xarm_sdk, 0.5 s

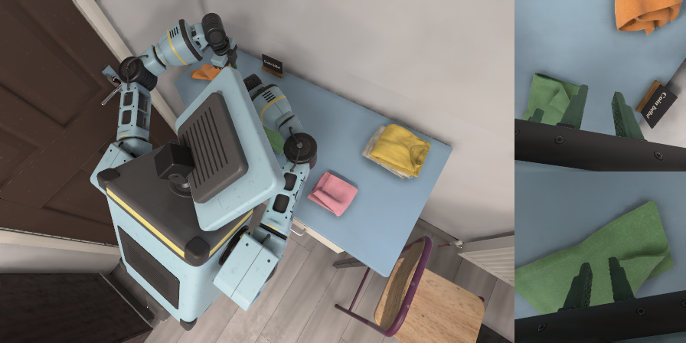R 531 98 874, 0 0 -100, 33 94 0, 24. L 618 271 996, 15 0 -99, 98 16 15, 34. Base. Camera 99 -324 1746, 26 30 -92, 58 -81 -10
right.set_servo_cartesian([531.2, 98.0, 873.6, -180.0, 0.2, 160.5])
right.set_gripper_position(185)
left.set_servo_cartesian([618.3, 271.4, 996.0, 171.4, 1.4, 99.3])
left.set_gripper_position(259)
base.move(0.0, 0.0, 0.0)

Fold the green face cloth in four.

right.set_servo_cartesian([502.1, 90.8, 876.7, -175.8, 0.1, 175.5])
right.set_gripper_position(239)
left.set_servo_cartesian([618.3, 271.7, 995.5, 171.4, 1.4, 99.3])
base.move(0.0, 0.1, 0.0)
